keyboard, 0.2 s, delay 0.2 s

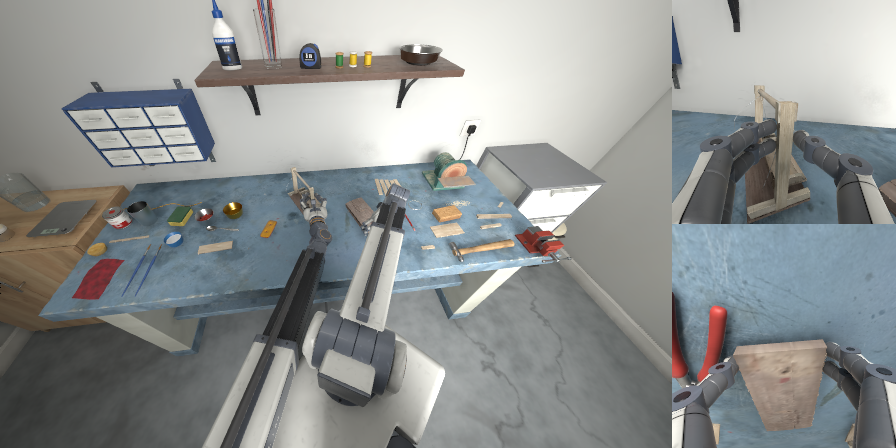R 168 729 644, -15 95 26, -91 -3 -42, 89, tips 0 -56 146, 12 50 147, -12 50 147. L -103 635 734, -20 2 98, 98 -1 20, 17, tips 0 18 145, 12 -16 146, -12 -16 146. Camera 750, 0 74 67, 100 0 0

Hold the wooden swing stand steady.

R> z15 thumb 0 -2 0 index 0 6 0 middle 0 5 0 L> z17 thumb 0 4 0 index 0 -4 0 middle 0 -5 0
